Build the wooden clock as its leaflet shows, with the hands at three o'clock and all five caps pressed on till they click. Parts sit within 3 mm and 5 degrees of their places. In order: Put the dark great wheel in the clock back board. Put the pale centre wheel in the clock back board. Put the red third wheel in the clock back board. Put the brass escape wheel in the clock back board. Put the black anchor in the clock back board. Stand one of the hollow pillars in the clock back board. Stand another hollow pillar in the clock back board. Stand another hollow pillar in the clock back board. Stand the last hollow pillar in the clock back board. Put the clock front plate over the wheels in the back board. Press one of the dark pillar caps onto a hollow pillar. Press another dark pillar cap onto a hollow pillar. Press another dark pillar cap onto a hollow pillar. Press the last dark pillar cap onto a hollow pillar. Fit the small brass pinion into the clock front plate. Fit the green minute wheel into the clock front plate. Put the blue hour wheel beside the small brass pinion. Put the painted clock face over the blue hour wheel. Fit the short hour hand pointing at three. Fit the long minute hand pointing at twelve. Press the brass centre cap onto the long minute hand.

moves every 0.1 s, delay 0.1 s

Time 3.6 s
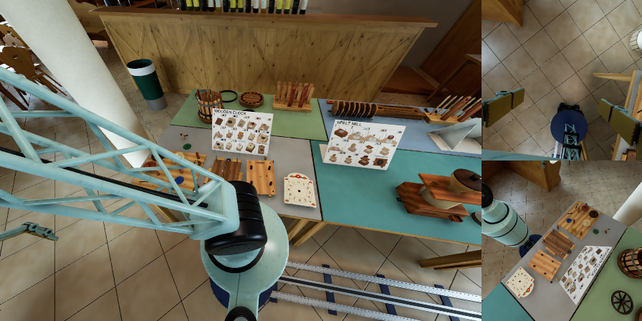C551 R336653264500600500516500599176e400470273 E419551

hold
B498500497
B494500488
B489500476
B482500464
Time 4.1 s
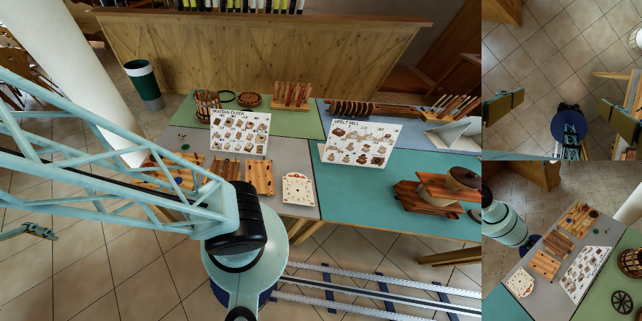C551 R336653264500600500516500599176e400470272 E419551

B476499454
B471498444
B467497436
B463496429
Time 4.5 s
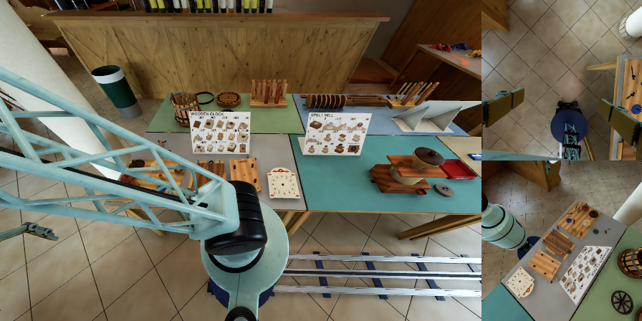C551 R336653264500600500516500599176e399470271 E419551

B461493424
B459490420
B459487418
B460485419
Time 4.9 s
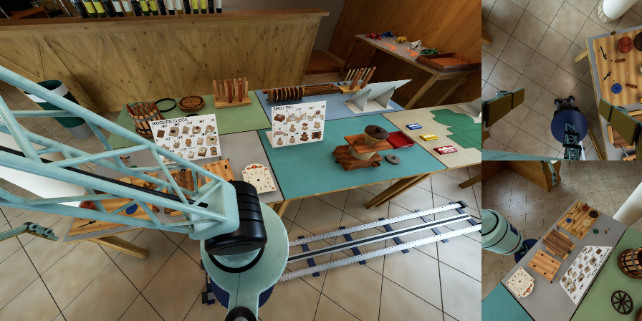C551 R336653264500600499516501599176e399470270 E419551

B463484423
B466483427
B470482433
B474483440
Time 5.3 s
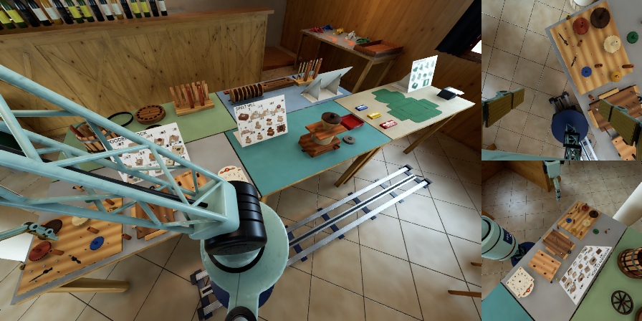C551 R336653264500600499516501599176e399470270 E419551

B479485449
B485488460
B490491471
B494495483
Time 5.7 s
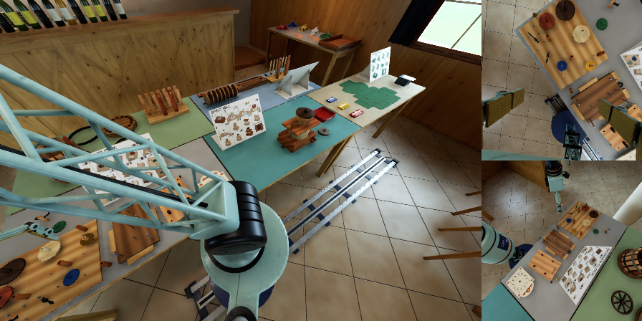C551 R336653264500600499516501599176e400470272 E419551

hold
hold
hold
hold
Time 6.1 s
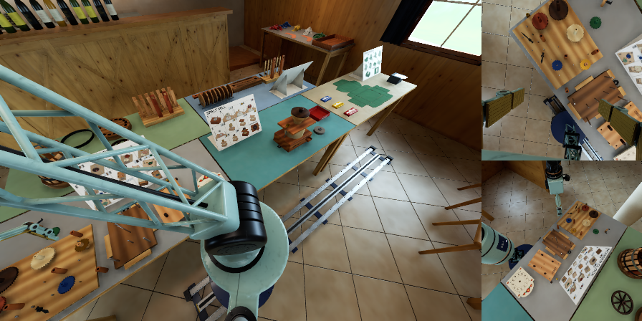C551 R336653264500600499516501599176e401470274 E419551

hold
hold
E505500
E525500
E556499
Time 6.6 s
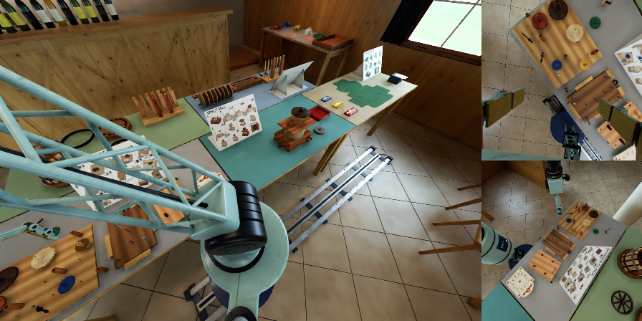C551 R336653265500600500516500599176e401470273 E419551

E591499
E618499
E633499
E632498
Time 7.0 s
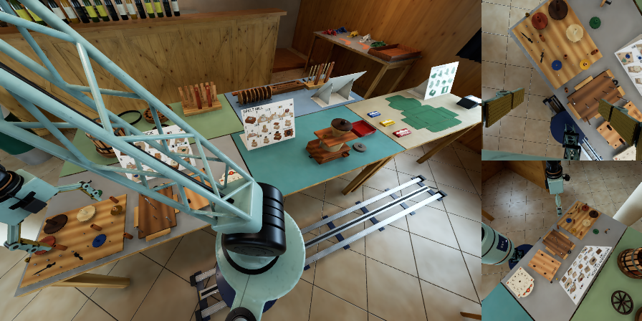C551 R353653313500600500545500589176e418470302 E437551

E616498
E586499
hold
hold
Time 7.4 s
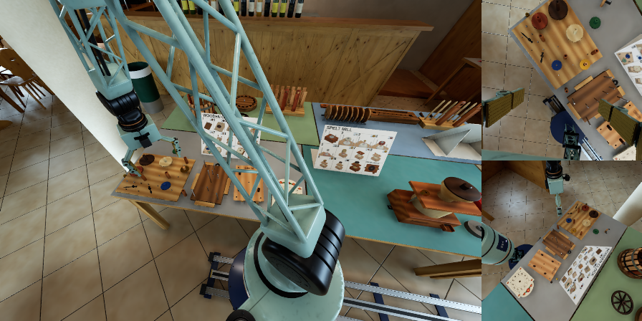C551 R412653376500600500583500556176e462470334 E466550

hold
hold
hold
hold
hold
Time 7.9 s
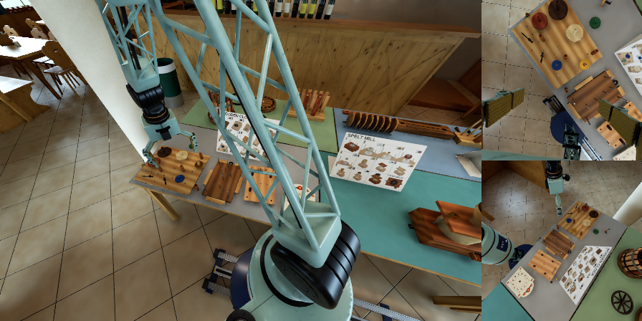C551 R423653382500600500587500549176e470470337 E470550

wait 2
Re502501498
R500499500
Re505504496
Re506505495
Re507507494
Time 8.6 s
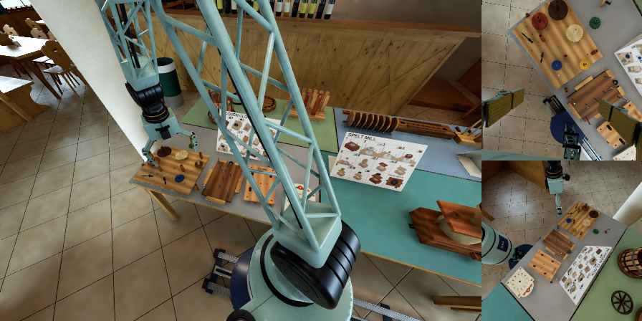C551 R423651382500600500587500549176e471469336 E470550

Re507506493
Re508508493
Re508509493
Re509510492
